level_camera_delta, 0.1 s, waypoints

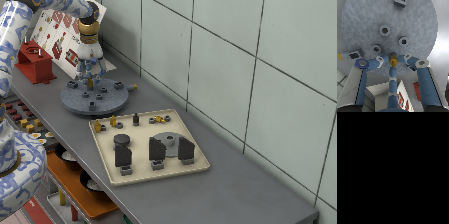R -239 961 1751, 0 100 0, -97 0 24, 26, tips 0 -21 147, 18 10 146, -18 11 146. Base. Camera 1040, 2 53 85, 100 -4 0

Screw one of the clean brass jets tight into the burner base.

R499501501501406500498t500503500i499500501m502499500 B500500501
